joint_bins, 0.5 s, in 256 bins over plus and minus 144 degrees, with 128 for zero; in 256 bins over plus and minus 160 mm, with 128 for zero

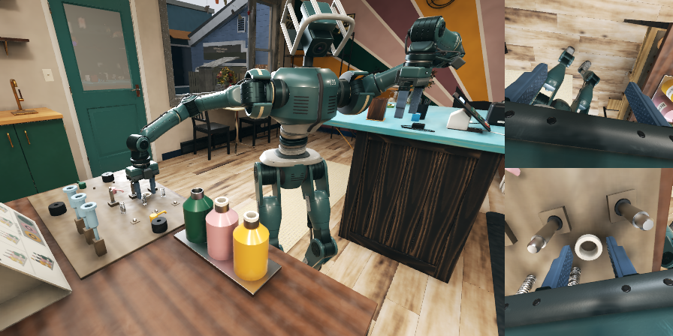R joints 105 138 -120 88 79 -70 -79, 30 -661 830, 0 0 -100, -57 82 0, 48. L joints 128 38 -101 104 -59 95 -88, 401 142 1194, 0 0 -100, 47 -88 0, 110. Torso joints 436. Base. Camera 984 -482 1307, -89 25 -38, 26 97 2

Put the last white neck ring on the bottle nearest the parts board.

128 128 128 128 128 128 128 0 128 128 128 128 128 128 128 255 128 128 128 128
